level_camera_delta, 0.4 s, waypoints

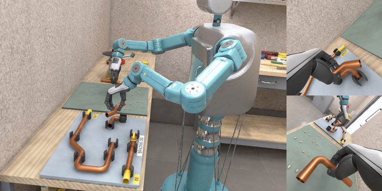R -121 535 1530, -1 100 0, -21 0 -98, 16, tips 15 31 124, 23 62 125, 7 62 125. L -85 536 1163, 0 100 0, 100 0 -8, 16, tips 14 -30 124, 24 -61 126, 6 -62 125. Base. Camera 634, 3 37 93, 100 -8 0

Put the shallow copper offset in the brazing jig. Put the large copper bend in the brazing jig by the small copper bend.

R557504466500412499485t502522492i498489496m499489495 L497505404499444500485t504477492i498512496m500509496 B500500500
